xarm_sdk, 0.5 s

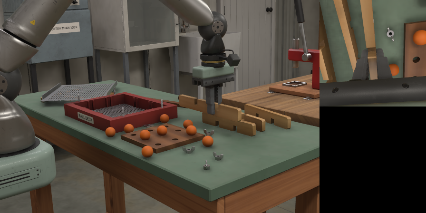R 555 -190 64, 0 0 -100, -100 5 0, 11. Base. Camera -273 -1049 369, 58 78 -24, 79 -61 -5
arm.set_servo_cartesian([554.7, -190.2, 63.5, -179.8, 0.0, -92.7])
arm.set_gripper_position(88)
base.move(0.0, 0.0, 0.0)

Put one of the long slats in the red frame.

arm.set_servo_cartesian([510.4, -88.3, 102.0, -179.9, 0.0, -92.0])
arm.set_gripper_position(1)
